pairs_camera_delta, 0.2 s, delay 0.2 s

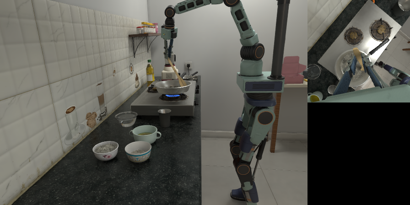R 98 -324 1467, -1 82 57, 74 -37 56, 20. Base. Camera 501, -6 -95 -29

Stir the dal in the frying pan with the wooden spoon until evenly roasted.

position x=-30 y=+19 z=-41 rotation rx=-9.3 ry=-4.9 rz=+4.1 grip=-20 | base forward=+0 left=+0 turn_left=+0.0
